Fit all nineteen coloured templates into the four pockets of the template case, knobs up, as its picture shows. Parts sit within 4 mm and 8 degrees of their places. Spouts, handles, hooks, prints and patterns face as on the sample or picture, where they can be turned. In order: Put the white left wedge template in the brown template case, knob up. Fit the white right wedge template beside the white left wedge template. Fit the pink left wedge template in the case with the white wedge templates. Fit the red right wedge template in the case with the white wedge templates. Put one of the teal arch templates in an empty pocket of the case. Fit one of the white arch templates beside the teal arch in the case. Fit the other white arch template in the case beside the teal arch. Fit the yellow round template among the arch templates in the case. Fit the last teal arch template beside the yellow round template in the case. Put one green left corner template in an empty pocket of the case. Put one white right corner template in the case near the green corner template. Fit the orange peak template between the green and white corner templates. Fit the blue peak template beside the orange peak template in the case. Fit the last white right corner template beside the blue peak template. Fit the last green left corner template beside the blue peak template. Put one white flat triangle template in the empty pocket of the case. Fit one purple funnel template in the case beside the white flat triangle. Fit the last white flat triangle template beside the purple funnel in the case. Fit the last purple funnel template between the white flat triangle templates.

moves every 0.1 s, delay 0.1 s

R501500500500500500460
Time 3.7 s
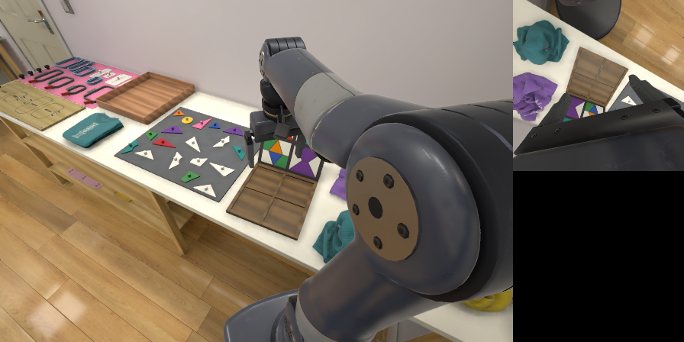C546 R509598353500600499404500472110e526525271

R502500499500500500460
R504500499500501500460
R511499497500504500460
R520499494500507500460
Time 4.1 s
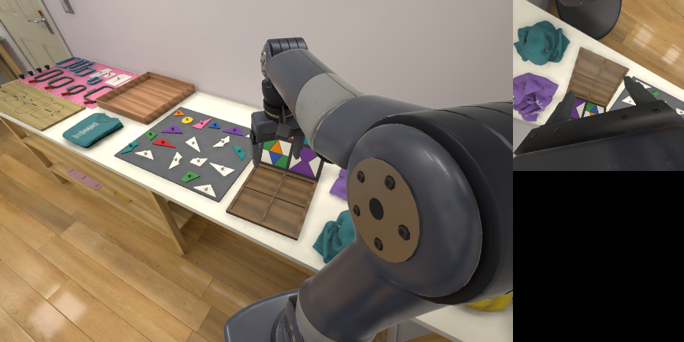C546 R511598352500600499403500474083e526525270

R529500491500510500460
R535500490500513500460
R539503489500514500460
R540508488500515500500
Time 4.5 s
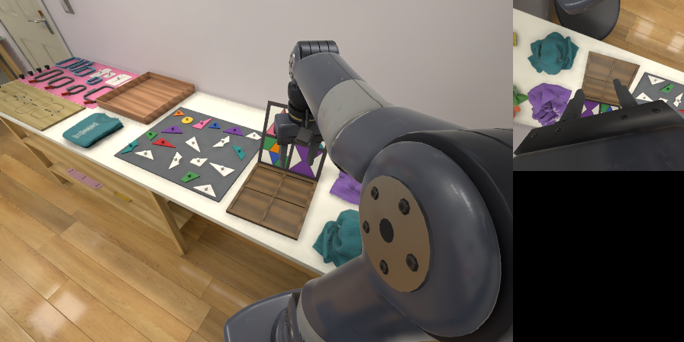C546 R523598348499600499401499490051e526525266

R540516488500515499500
R541523488500514499500
R540529489500514499500
R540532489500514499500
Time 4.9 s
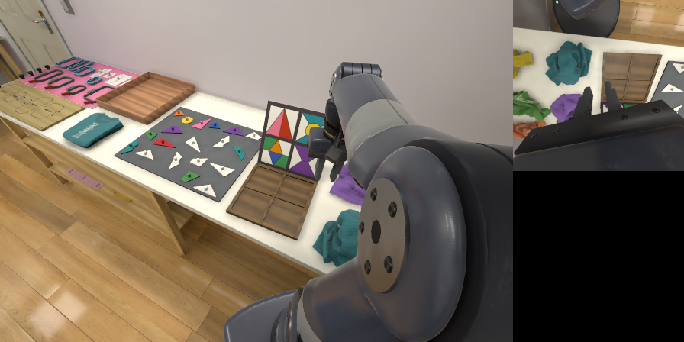C546 R541606343499600500401499512025e525526263

R535532490500512500500
R528530492500510500500
R518524495500507499500
R509517497500503499500
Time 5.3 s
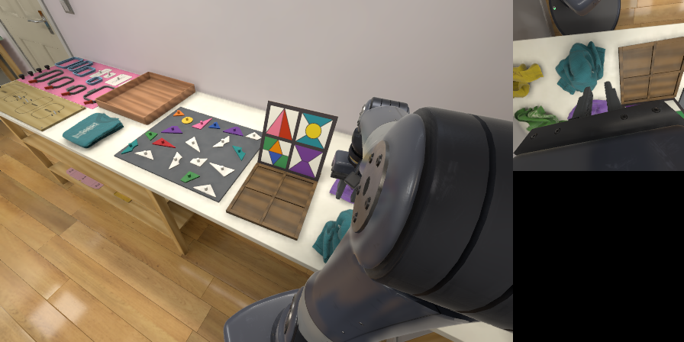C546 R555621339499600500405499530025e526525269

R504510499500501499500
hold
hold
hold
hold
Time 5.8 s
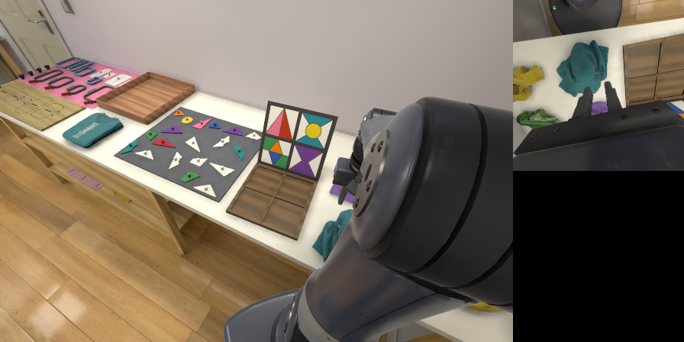C546 R556623339500600500405500531025e526525270

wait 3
B502504498
B506509496
B510516493
B514521490
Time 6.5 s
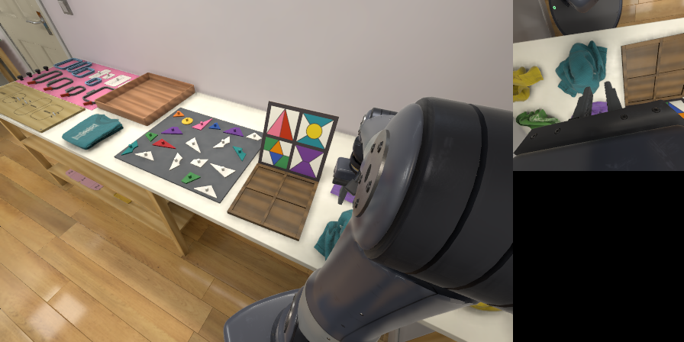C546 R556623339500600500405500531025e527525270

B517527488
B520532486
B524537483
B527541480
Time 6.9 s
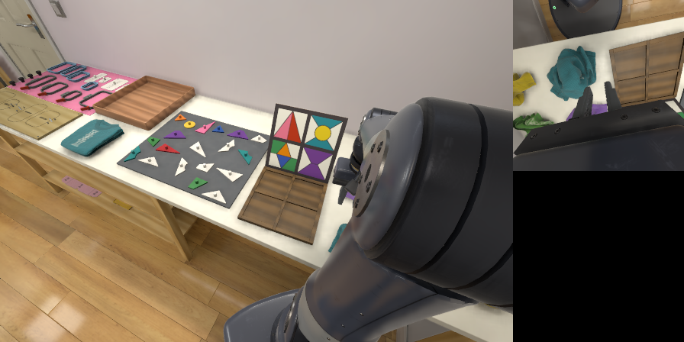C546 R556623339500600500405500531025e528525270

B530545479
B532549477
R500500500 B535553475
B536555475
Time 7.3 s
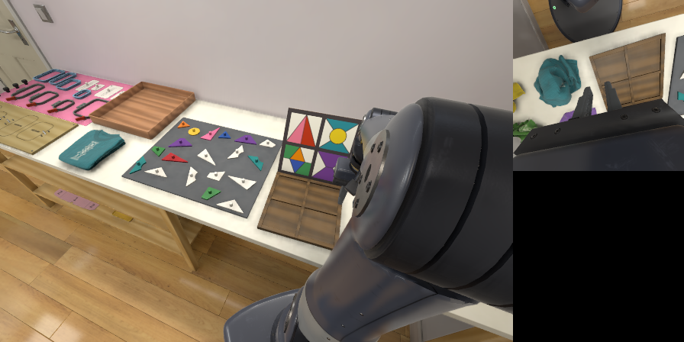C546 R556623339500600500405500531025e529525269

B537557474
B539559473
B538558473
B539558472
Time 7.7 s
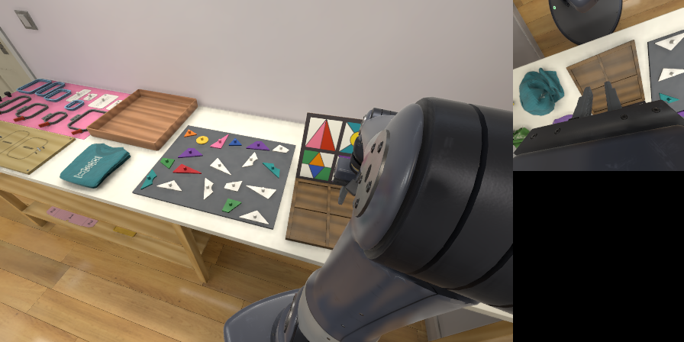C546 R556623339500600500405500531025e526525270

B539559472
B538558473
B537556474
B535553475
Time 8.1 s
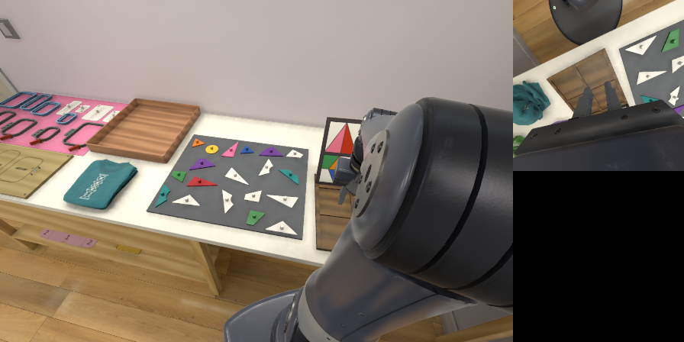C546 R556623339500600500405500531025e530525269

B533551476
B531547478
B528543481
B526540482
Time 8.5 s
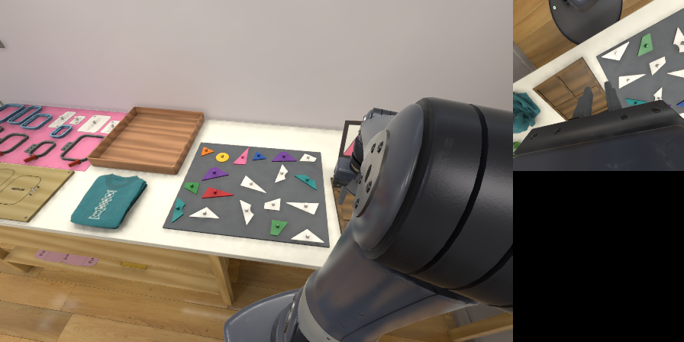C546 R556623339500600500405500531025e529525269

B523535484
B519530486
B515524489
B511518491
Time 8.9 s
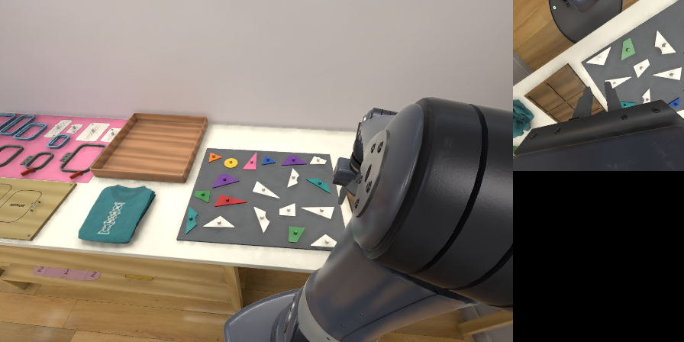C547 R556623339500600500405500531025e528525270

B508512494
B504506497
hold
hold
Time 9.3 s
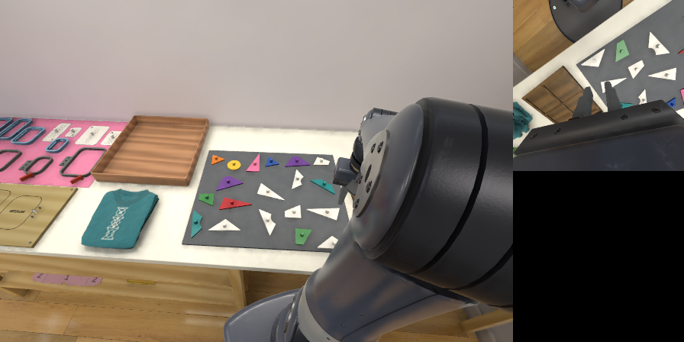C546 R556623339500600500405500531025e526525270

hold
hold
hold
R498500502
R496500504
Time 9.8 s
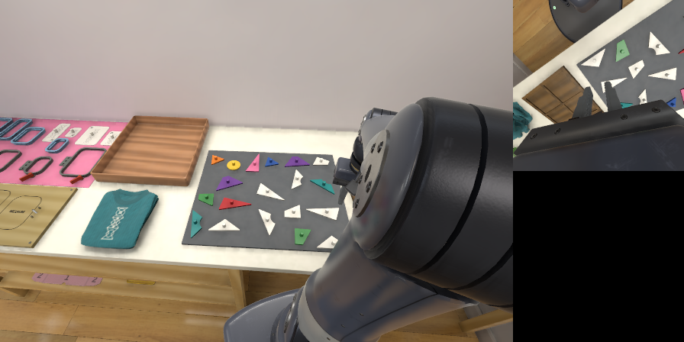C546 R556623339500600500405500531025e526525270

R489500511
R481500518
R474500524
R470500528
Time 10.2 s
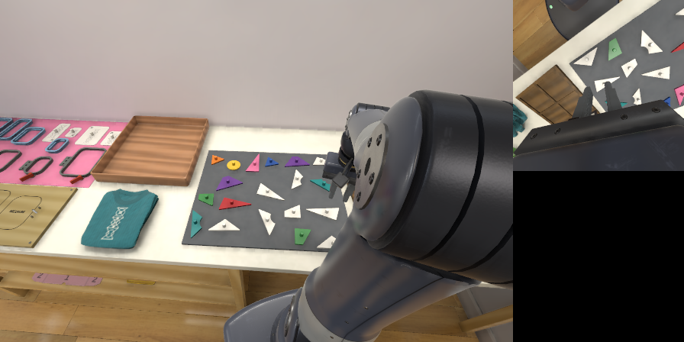C546 R550624345500600499405500531025e527525273

R468503531
R468508531
R467515531501499501500
R467521531
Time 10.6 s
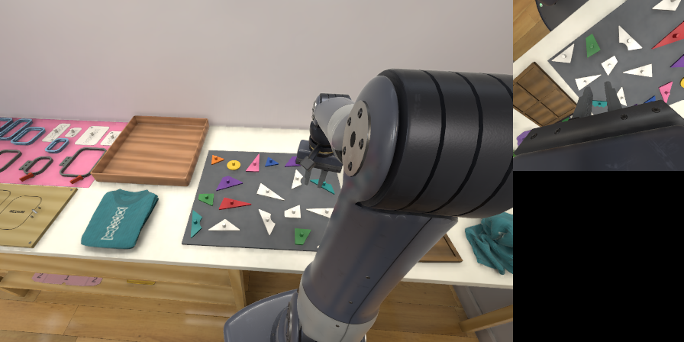C546 R533627360500600499405500530025e527527287

R468526530
R468529530500499500500
R467532531
R468534530
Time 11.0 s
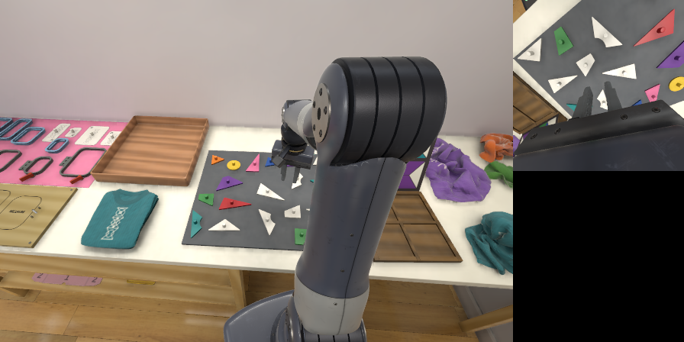C546 R521638372501600499404501529025e525530300

R472533527
R477530522501500501500
R484527515
R492523508
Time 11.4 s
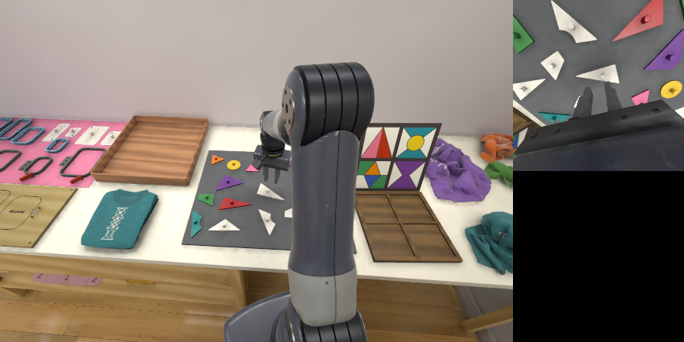C547 R509652382500600499404501529025e519539317

R497516502
R500510500
R501504499
hold
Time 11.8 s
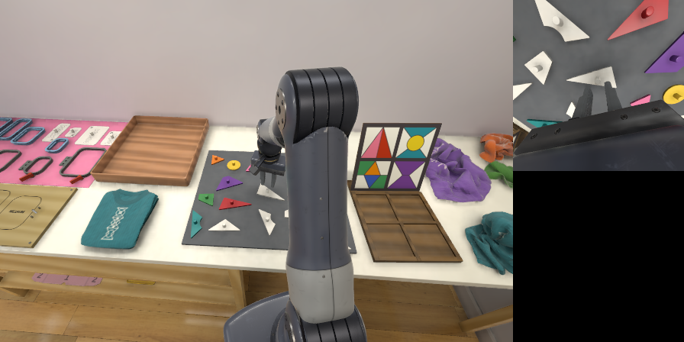C547 R508659384500600500404500529025e518542322

hold
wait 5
R500501499
R500504498
R500507497
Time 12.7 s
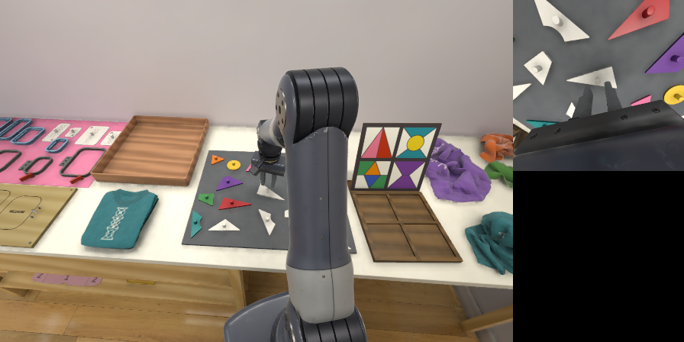C547 R508659384500600500404500529025e518543323

R500509497
R500510498
R500512499
R500512499
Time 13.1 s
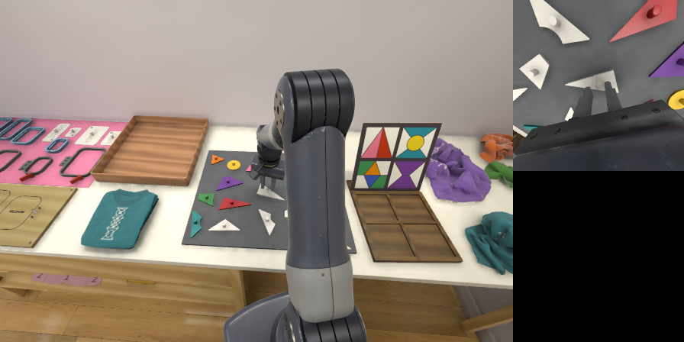C547 R507664383500600500404500529025e517545325

R500509499
R501505499
hold
hold
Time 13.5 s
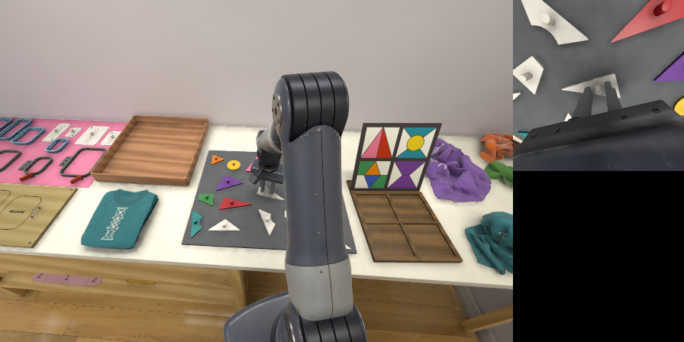C547 R507667383500600500404500529025e517546327

hold
R500500500500500500475
hold
hold
hold
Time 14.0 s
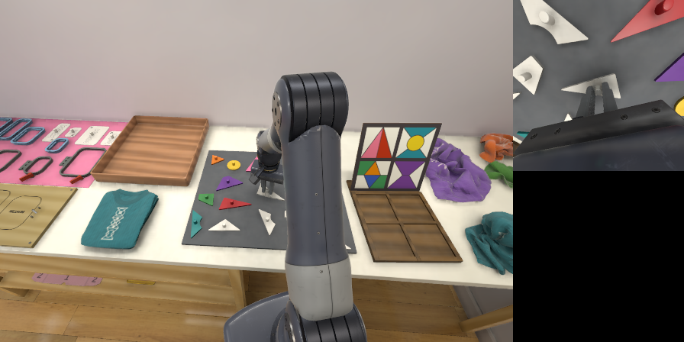C547 R507668383500600500404500529012e517546327

hold
hold
R501496499
R501491499
R503485498
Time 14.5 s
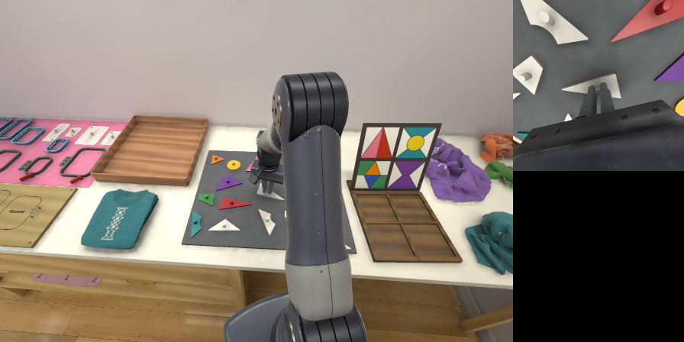C547 R507667383500600500404500529010e517546326

R506480498500502500500
R513480495500506500500
R523482493500510500500
R532489491500514500500
